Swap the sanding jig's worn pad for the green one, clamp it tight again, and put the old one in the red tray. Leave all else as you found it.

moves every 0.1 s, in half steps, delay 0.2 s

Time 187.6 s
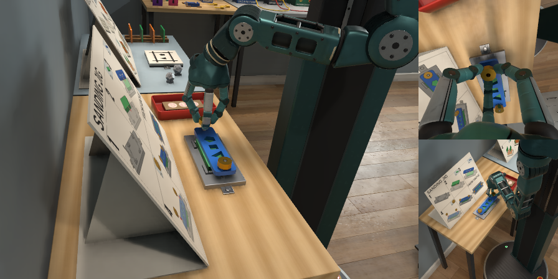C531 R506591426500600500588500453023t500480652i517510652m483510652e586531402

R502508499
R502512499
R500510500
R500506500
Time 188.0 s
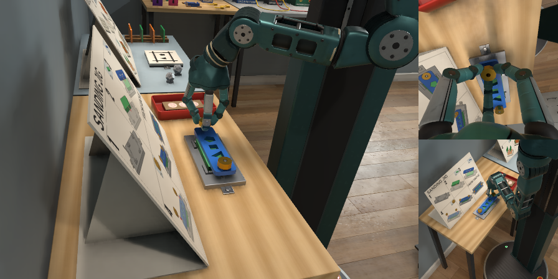C531 R506592426500600500588500453023t500480652i517510652m483510652e586531402

hold
hold
R502500499500536500500t500512494i484490491m515493492
R502500499500574500500t500511495i486490492m513493493
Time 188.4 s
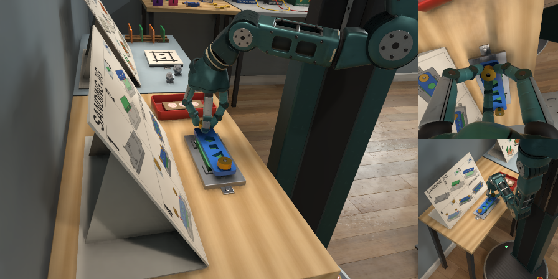C531 R506593426500600500588500453023t500480652i517510652m483510652e586531402

R502500499500592500500t500510495i487491493m512494494
R502498499499594498500i486491492m512494494
R502498499499594498500t500511495i486490492m513494494
R500498500500594500500t500513494i484489491m515493492
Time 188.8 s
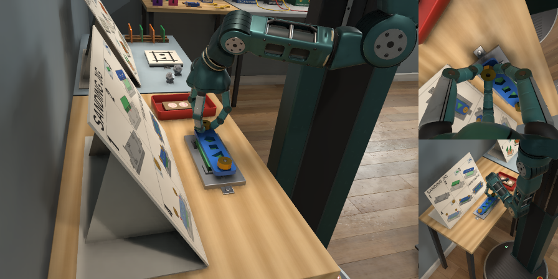C531 R506593426500600500555500417023t500480652i517510652m483510652e583530402

R502498499500594500500t500514494i482488490m517491491
R502498499500594500500i482488490m517491491
R502498499499594498500t500514493i482488489m518491490
R502498499499588498500t500511495i486491492m513493493
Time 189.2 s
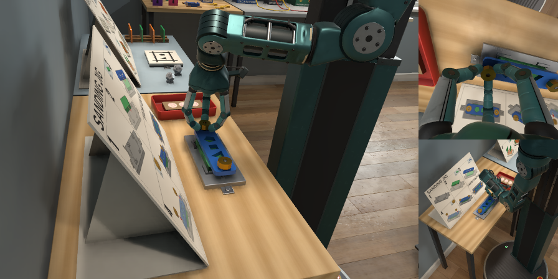C531 R506593426499600500490500400023t500480652i517510652m483510652e572529402

R502498499500558497500t500504499i495497498m505498498
R502498499499524498500t500499500i501500500m499500500
Rt500499500m499501500
R502498499500490500500t500498500i501501500m499501500
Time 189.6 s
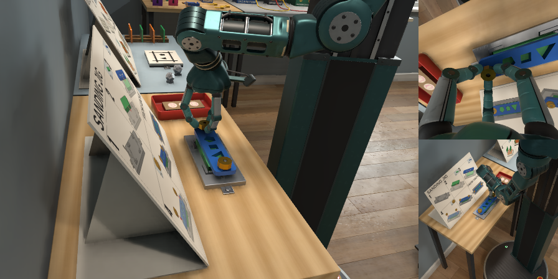C531 R506593426500600501443500418024t500479652i517510653m482510652e562526404

R502500499500450500500t500498500i502501500m499501500
R500500500500408500500t500494500i506503500m496502500
R500500500500388500500t500492500i507504500m494504500
R500498500501384502500t500494500
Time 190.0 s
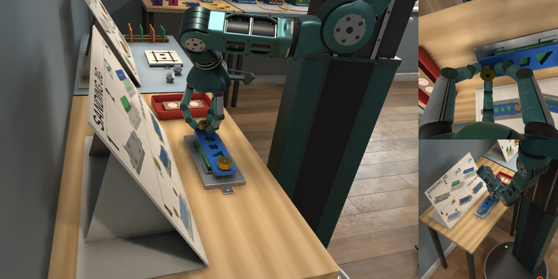C531 R506593426500600500463500407029t500477653i519511653m480512653e563526403

R502498499500384503500
R501498502500386503500
R500500503500392503500
R498500501500400503500t500501500i499499500m501500500
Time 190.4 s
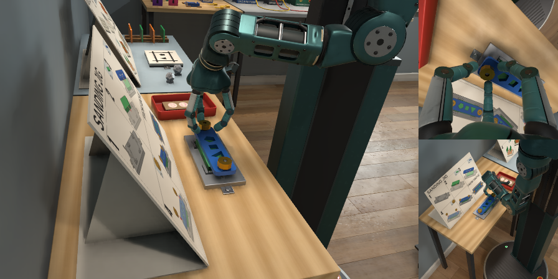C531 R507593425501600499543499410043t500470653i525515653m474515653e577530402

R498500501501426504500t500506500i495497500m506497500
R498498501503462503500t500511500m509495500
Rt500505500i495497500m505497500
Rt500505500i495497500m505497500
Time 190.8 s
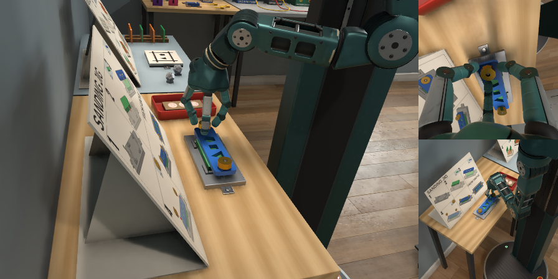C531 R506593426500600500588500452037t500473653i523513653m477513653e585531402

R500500500498502501500t500505498i494496497m506497497
R500500500498504501500t500515493i482490490m518490490
R502502499499530498500t500519491i478487486m523487486
R500500500499566498500t500516492i481489489m520488488
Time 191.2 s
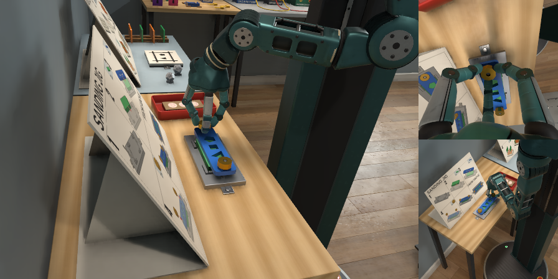C531 R506593426500600500588500453025t500479652i518511652m482510652e586531402

R500500500500594500500t500516492i481489489
R502500499502608499500t500518491i480488488m521488487
R502500499502614499500t500520490i477487486m524486485
R500500500499614498500t500523488i474485483m527484482
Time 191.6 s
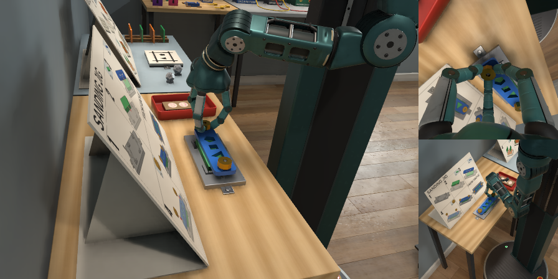C531 R506593426500600500555500416023t500480652i517510651m483510651e583530402

R502500499499614498500i473485482m528484481
R502500499499616498500
R502498499499598498500t500514493i483490491m517490490
R503498500499558498500t500503499i497498499m503498499
